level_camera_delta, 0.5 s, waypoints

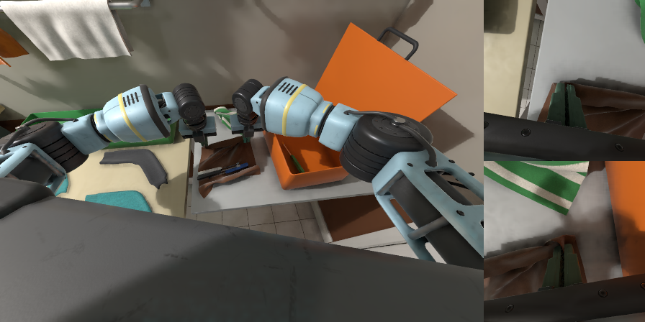R 18 481 412, 0 99 14, 99 -1 13, 3. L -143 479 391, -2 99 15, 99 0 13, 2. Base. Head 9 57. Camera 1308, 0 84 54, 100 0 0

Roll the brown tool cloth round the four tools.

R498523516505500501498 L497524516505500501498 B500500500 E496500
